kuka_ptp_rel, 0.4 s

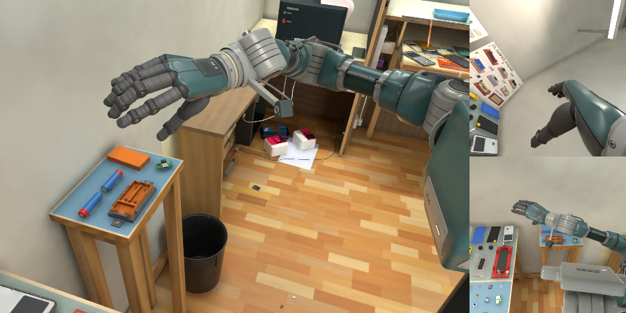R joints 84 37 -65 114 47 -35 19, 567 96 364, 66 44 -60, 15 71 69, 96, tips 15 -12 123, 21 106 124, 4 106 125, -13 107 122, -28 104 102. Torso joints 620. Base. Camera 372 505 661, 12 -78 -62, -98 -19 5

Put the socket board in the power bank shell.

PTP_REL {A1 -0.53, A2 5.80, A3 3.49, A4 -0.70, A5 17.68, A6 -20.09, A7 3.10}
SET_torso({t1 8.2})
